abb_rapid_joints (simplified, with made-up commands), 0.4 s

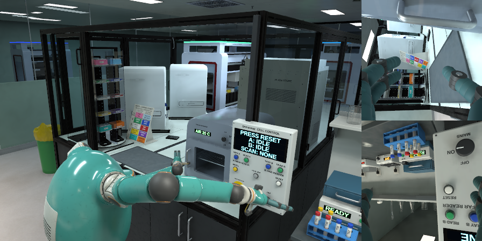R joints 40 121 -55 102 20 -5 9, 503 -617 344, 92 -16 -37, 17 98 1, 126, tips 0 -80 143, 12 79 144, -12 79 144. L joints 54 -5 -11 63 -72 -82 75, 657 205 204, 63 77 -10, -3 -10 -99, 60, tips 0 39 145, 12 -38 147, -12 -38 147. Torso joints 486. Base. Camera -414 -1122 938, 61 74 -26, 77 -64 1
T_ROB_R: MoveAbsJ [40.5,121.3,-55.3,101.8,20.2,-4.6,8.6], v10, fine, tool0;
T_ROB_R: g_MoveTo 126.1;
T_ROB_R: Set_thumb [0.0,-80.1,142.7];
T_ROB_R: Set_index [11.5,79.0,143.6];
T_ROB_R: Set_middle [-11.5,79.1,143.5];
T_ROB_L: MoveAbsJ [53.7,-5.3,-11.2,63.3,-72.4,-82.0,75.0], v10, fine, tool0;
T_ROB_L: g_MoveTo 59.7;
T_ROB_L: Set_thumb [0.0,38.8,145.4];
T_ROB_L: Set_index [11.5,-38.1,147.1];
T_ROB_L: Set_middle [-11.5,-37.9,146.6];
Set_torso [485.8];
Set_base [0.0,0.0,0.0];

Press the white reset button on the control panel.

T_ROB_R: MoveAbsJ [15.6,119.6,-31.8,94.3,26.5,-1.8,4.4], v300, fine, tool0;
T_ROB_R: g_MoveTo 125.7;
T_ROB_R: Set_thumb [0.0,-79.7,142.5];
T_ROB_R: Set_index [11.5,79.1,143.6];
T_ROB_L: g_MoveTo 60.0;
T_ROB_L: Set_thumb [0.0,39.0,145.4];
T_ROB_L: Set_index [11.5,-38.8,147.1];
T_ROB_L: Set_middle [-11.5,-38.6,146.7];
Set_base [0.0,0.2,0.0];
